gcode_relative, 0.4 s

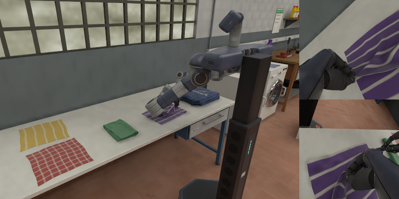R 526 -112 882, 9 0 -100, -60 80 -5, 0, tips 15 48 121, 16 59 126, 3 55 124, -13 51 122, -28 53 109. L 499 135 897, 1 0 -100, -100 0 -1, 0, tips 14 -41 125, 21 -51 126, 4 -49 124, -12 -47 122, -28 -49 109. Base. Camera -591 1082 1611, 72 -57 -40, -62 -79 0

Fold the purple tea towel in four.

T1 G91 G1 X-13.7 Y-9.1 Z-14.7 A0.0 B0.0 C2.0 S0.0
T2 G91 G1 X-15.5 Y2.4 Z-18.9 A-0.1 B-9.4 C0.0 S0.0
